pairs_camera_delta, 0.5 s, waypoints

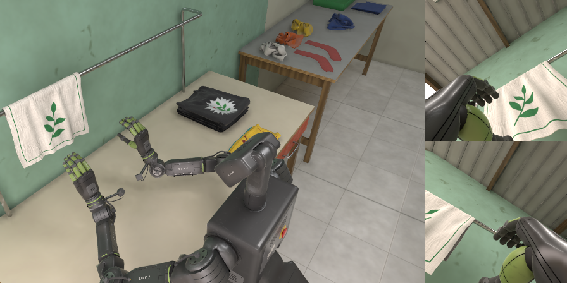R -368 -50 1433, -83 -55 9, 33 -62 -71, 66, tips 15 6 124, 21 87 125, 4 87 125, -12 88 121, -27 89 109. L -500 75 1271, -72 -65 22, -30 58 76, 66, tips 15 -6 124, 21 -87 126, 4 -87 125, -12 -88 122, -28 -90 109. Base. Camera 1968, 3 -77 -63

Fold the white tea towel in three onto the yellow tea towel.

R: position x=+2 y=-1 z=+1 rotation rx=-0.1 ry=-0.1 rz=+0.1 grip=-1 thumb thumb_x=+0 thumb_y=+1 thumb_z=+0 index index_x=+0 index_y=-1 index_z=+0 middle middle_x=+0 middle_y=-1 middle_z=+0 ring ring_x=+0 ring_y=+0 ring_z=+0 little little_x=+0 little_y=+1 little_z=+0 | L: position x=+2 y=-1 z=+0 rotation rx=-0.1 ry=-0.1 rz=+0.1 grip=-1 thumb thumb_x=+0 thumb_y=-1 thumb_z=+0 index index_x=+0 index_y=+0 index_z=+0 middle middle_x=+0 middle_y=+1 middle_z=+0 ring ring_x=+0 ring_y=+0 ring_z=+0 little little_x=+0 little_y=+0 little_z=+0 | base forward=+34 left=+72 turn_left=+0.0
